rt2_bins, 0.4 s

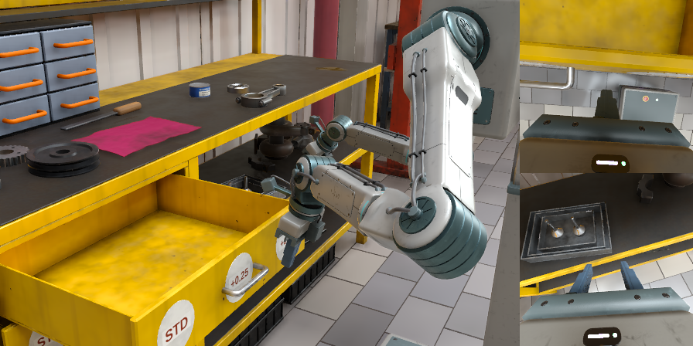R 644 -355 148, 64 -12 -76, -19 -98 0, 50. L 298 372 226, 27 1 -96, 2 -100 0, 0. Camera -220 1315 816, 50 -80 -35, -85 -53 0

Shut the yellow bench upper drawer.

0 128 128 128 128 128 128 138 153 129 128 128 129 128 255
